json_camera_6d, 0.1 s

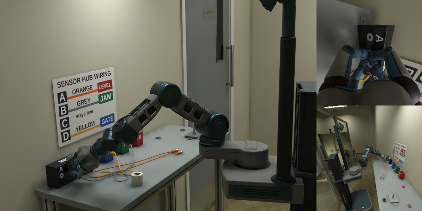R -353 266 1681, -66 52 54, -2 -74 68, 7, tips 0 -19 155, 9 0 151, 0 8 151, -17 0 155. Base. Camera 683, -4 -97 -22
{"arm": {"position": [-0.353, 0.266, 1.681], "rotation": [-0.752, -0.435, -0.495, -0.020, -0.735, 0.677], "gripper": 0.007, "thumb": [0.000, -0.019, 0.155], "index": [0.009, 0.000, 0.151], "middle": [0.000, 0.008, 0.151], "ring": [-0.017, 0.000, 0.155]}, "base": [0.000, 0.000, 0.000]}

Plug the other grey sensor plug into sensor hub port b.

{"arm": {"position": [-0.359, 0.264, 1.689], "rotation": [-0.748, -0.443, -0.494, -0.005, -0.740, 0.672], "gripper": 0.000, "thumb": [0.000, 0.008, 0.138], "index": [-0.019, 0.000, 0.128], "middle": [0.000, -0.020, 0.128], "ring": [0.021, 0.000, 0.127]}, "base": [0.000, 0.000, 0.000]}
